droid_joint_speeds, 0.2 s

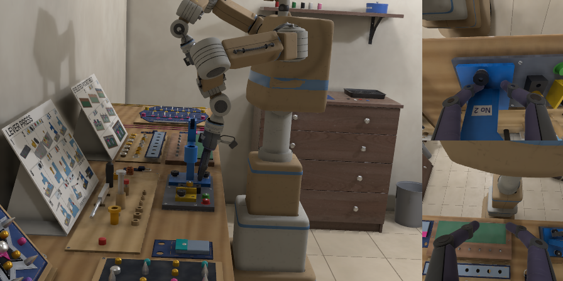R joints 119 1 -111 92 -70 58 89, 258 -80 280, -51 -2 -86, -1 100 -1, 47, tips 0 -33 146, 0 32 146. L joints 85 37 -124 130 -63 -39 89, 280 260 40, 21 0 -98, -1 100 0, 30, tips 0 23 146, 0 -23 147. Torso joints 600. Base. Camera 300 1895 562, -3 -97 -24, -100 2 5

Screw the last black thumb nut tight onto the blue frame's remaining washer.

[0.00, 0.02, 0.03, 0.04, 0.00, -0.02, 0.04, 0.62, 0.000, 0.000, 0.000, 0.000, 0.000, 0.000, -0.11, -0.26, -0.16, 0.38, -0.28, -0.38, 0.73, 0.77, 0.000, 0.008, -0.001, 0.000, 0.000, 0.000, -0.001, 0.001, -0.001, 0.00]
